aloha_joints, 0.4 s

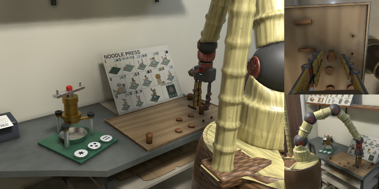R joints 20 27 36 84 0 34 57, 580 -204 857, -1 0 -100, -98 -22 1, 46. Torso joints 264. Base. Camera -429 566 1372, 85 -39 -35, -41 -91 1
[0.358, 0.473, 0.623, 1.459, 0.006, 0.589, 0.989, 0.35, 0.264, 0.000, 0.000, 0.000]

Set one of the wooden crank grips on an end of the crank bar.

[0.358, 0.482, 0.627, 1.455, 0.007, 0.578, 0.988, 0.05, 0.264, 0.000, 0.000, 0.000]
